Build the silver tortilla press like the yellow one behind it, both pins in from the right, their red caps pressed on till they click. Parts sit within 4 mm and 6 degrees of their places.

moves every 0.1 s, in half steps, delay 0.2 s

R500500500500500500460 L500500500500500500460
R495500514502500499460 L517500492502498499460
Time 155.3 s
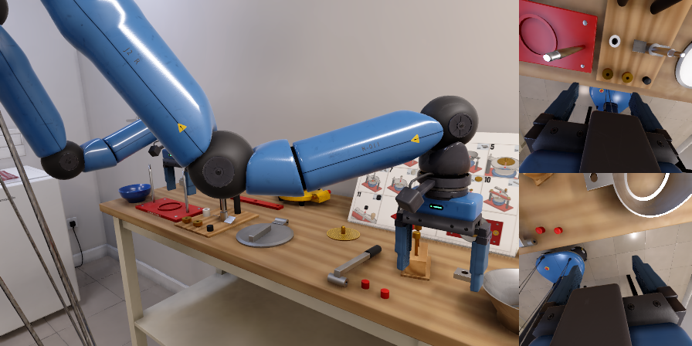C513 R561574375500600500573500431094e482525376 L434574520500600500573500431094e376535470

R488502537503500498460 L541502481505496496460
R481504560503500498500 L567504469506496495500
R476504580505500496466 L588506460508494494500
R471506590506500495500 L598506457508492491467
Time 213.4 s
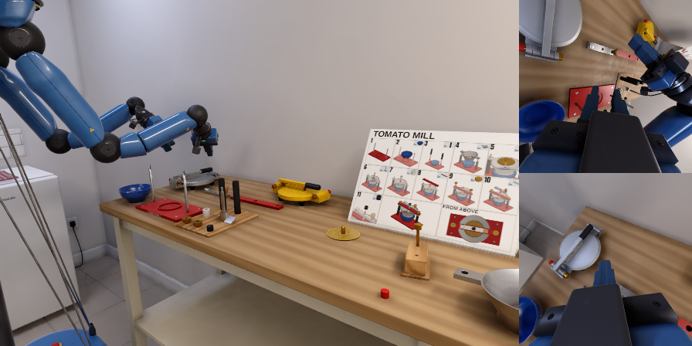C513 R447560615506571571600500492000e375538536 L408552610562572468554432450025e302539605

hold
hold
hold
B500499500
B500496500
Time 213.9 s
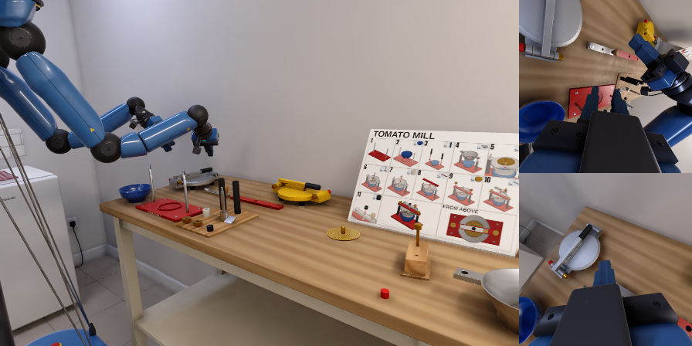C513 R447561615506571571600500492000e375538536 L408552610562572468554432450025e302539605

B500492499
B500487499
B500483498
B500479498
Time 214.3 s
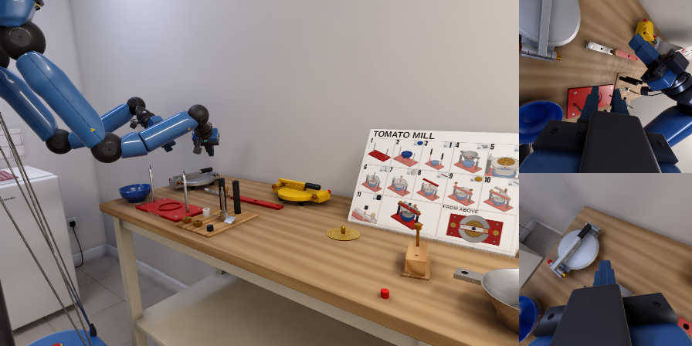C513 R449560612506571570600500491000e378538533 L411552608562572468553432450025e304539602

R502500496 B499475497
B499471497
B499467497
B500464496
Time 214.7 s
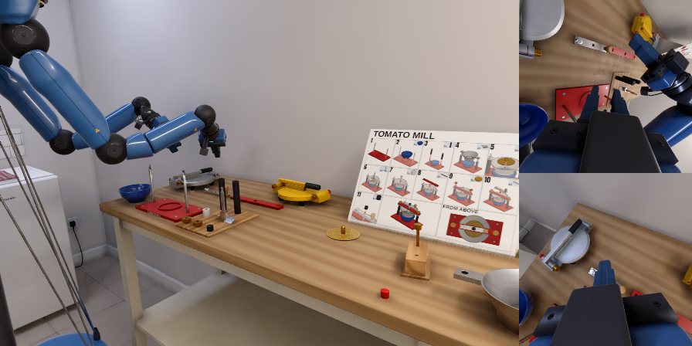C513 R458561603507571570600500491000e385538525 L419552598561572467553432450025e312539594

B500461496
B500457496
B499454495
B499452495
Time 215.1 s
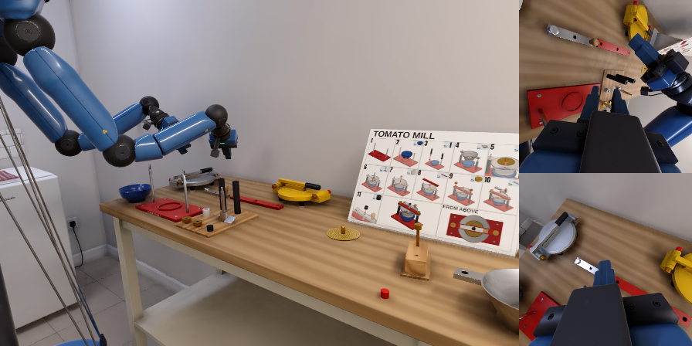C513 R471561588508571570599500489000e397538511 L432552584561572467552432449025e325539582

B499449495
B499447494
B499445494
B499443494
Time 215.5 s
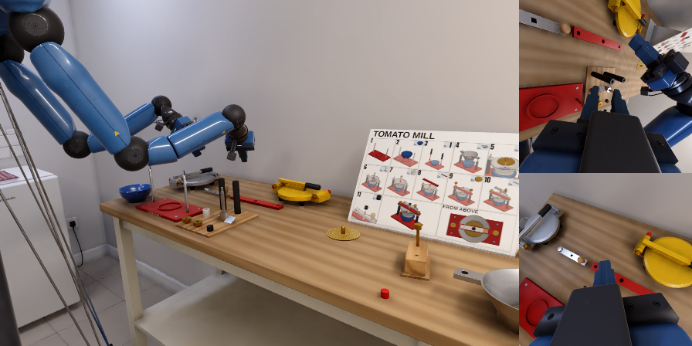C513 R487560568509571570599500488000e412538492 L448552565560572465552432448025e342539564

B499442494
B499441494
B500440494
B499439494
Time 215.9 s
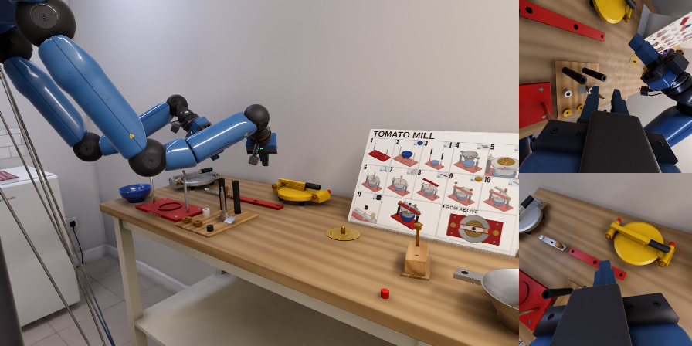C513 R506561546510571570599500486000e430538471 L467552543560572464551432447025e360539545

B499439494
B499440493
B499440493
B499440494
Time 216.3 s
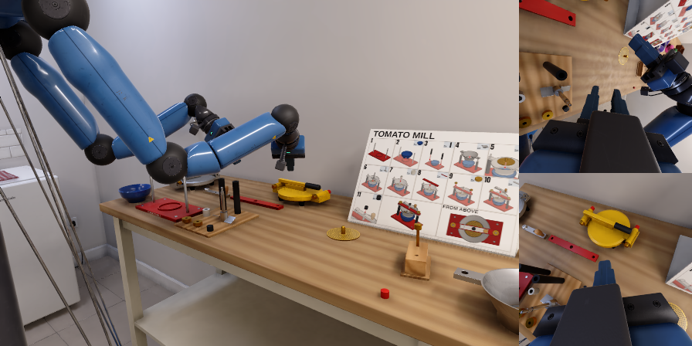C513 R525561521511571570599500484000e447538449 L486552520559572463550432446025e379539523

B499441494
B499443494
B499445494
B499446495
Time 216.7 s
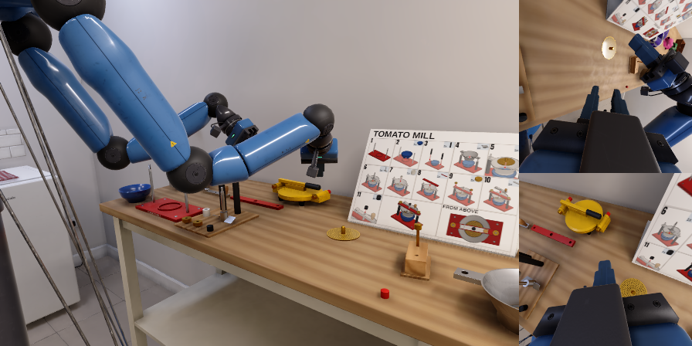C513 R543561498513571570598500482000e464538426 L504552497558572462549432445025e397539502

B499448495
B500451495
B500453495
B499456495
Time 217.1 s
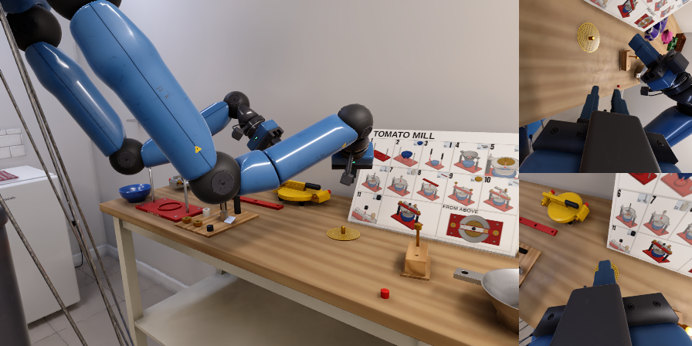C513 R558561476514571569598500480000e478538407 L519552476557572461548432444025e413539484

B499460496
B499463496
B500466496
B500469497
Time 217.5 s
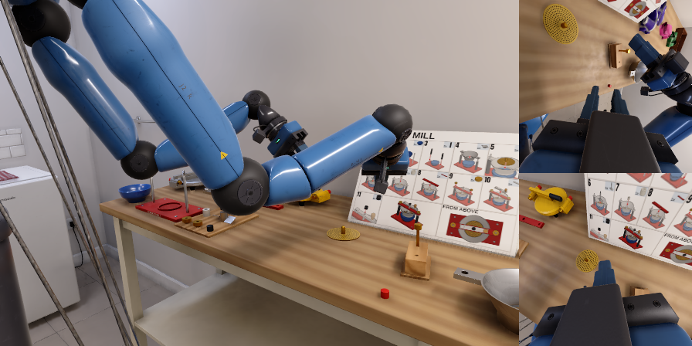C513 R572561457515571569598500479000e489538391 L533552458557572460547432443025e425539468

B500473498
B499478498
L498500501 B500482498
B500486498
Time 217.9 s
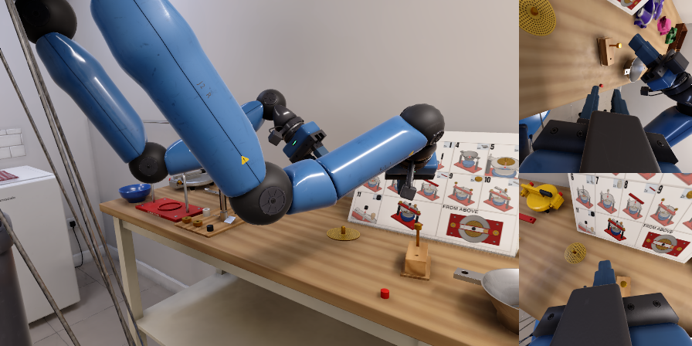C513 R578561448515571569598500478000e496538380 L539552448556572460547432443025e433539458

B500490499
B500494499
hold
hold
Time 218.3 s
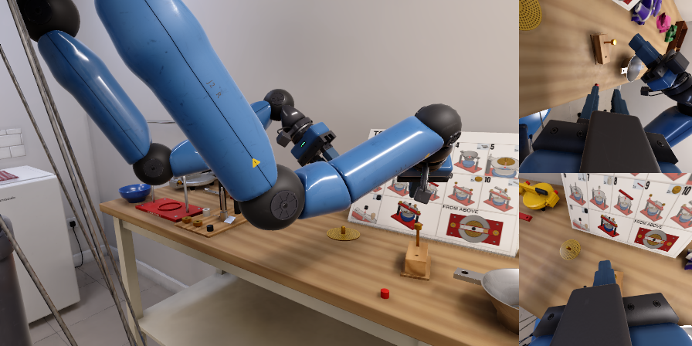C513 R581561443516571569598500478000e499538376 L542552444556572460546432443025e436539454

hold
hold
hold
hold
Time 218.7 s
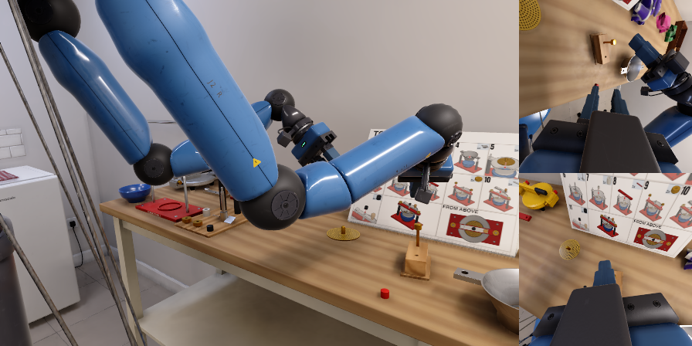C513 R581560444516571569597500478000e499538376 L542552444556572460546432443025e436539455

R504514489500500500536 L505512484511510494514
R508530481 L508524468520522487500
R508534478500502500500 L512534453527530482500
R507528479 L514542443534536479500
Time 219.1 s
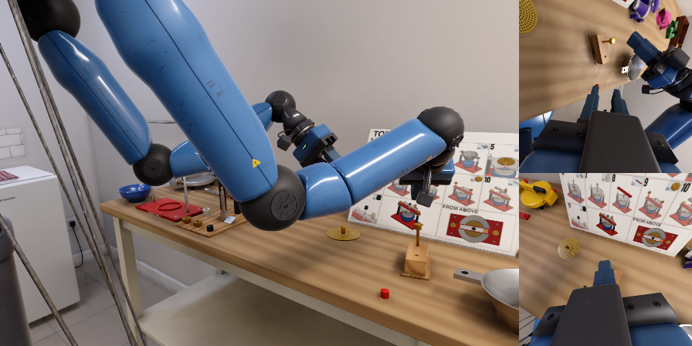C513 R582564442516571569597500478000e499538375 L543554441557572460538435434025e436539453

R503516488 L515544441537538476500
L516544442536540475500
L516544442536540477500
L516544439536540477500
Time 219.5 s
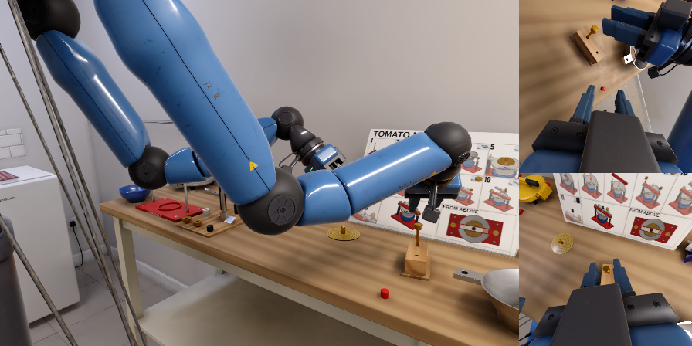C513 R583568439516571569597500477036e498539374 L547564428558572463505452412039e435540448

L517542441536540475500
L517546441536538475500
L514552443536536477500
L512558450532534480500
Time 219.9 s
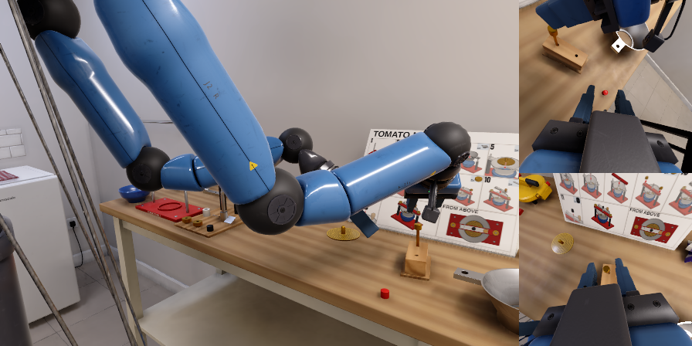C513 R583568439516571569597500477036e498539374 L551575414561572465470480407039e436539443

L507554467520522487500
L503546485508510494500
L500526497503504498500
L500508500
